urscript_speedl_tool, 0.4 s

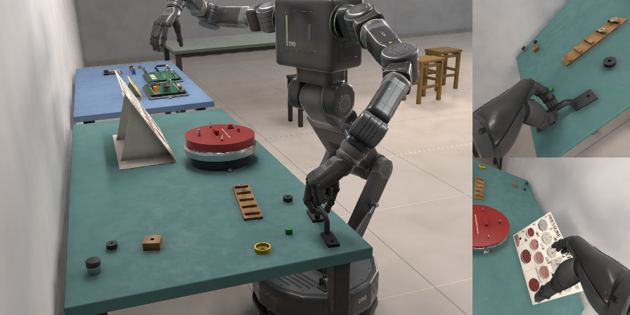R -251 251 1931, 0 100 0, -54 0 -84, 96, tips 15 -12 123, 21 106 124, 4 106 125, -13 107 122, -28 104 102. L 182 555 1145, 0 100 0, 99 0 14, 8, tips 15 -35 124, 24 -58 126, 7 -58 125, -9 -40 60, -21 -39 55. Base. Camera 609, -2 34 94, 100 5 0

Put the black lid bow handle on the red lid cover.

speedl(in_tool([0.000, 0.001, 0.000, 0.00, 0.00, 0.00]), a=5) # right
rq_move(0) # right
set_thumb([0.000, 0.000, 0.000]) # right
set_index([0.000, 0.000, 0.000]) # right
set_middle([0.000, 0.000, 0.000]) # right
set_ring([0.000, 0.000, 0.000]) # right
set_little([0.000, 0.000, 0.000]) # right
speedl(in_tool([0.011, -0.005, -0.055, 0.00, 0.00, 0.00]), a=5) # left
rq_move(255) # left
set_thumb([0.000, 0.000, 0.000]) # left
set_index([0.000, 0.000, -0.002]) # left
set_middle([0.000, 0.000, 0.000]) # left
set_ring([-0.002, -0.002, -0.008]) # left
set_little([-0.001, -0.003, -0.006]) # left
set_base([0.000, 0.000, 0.000])
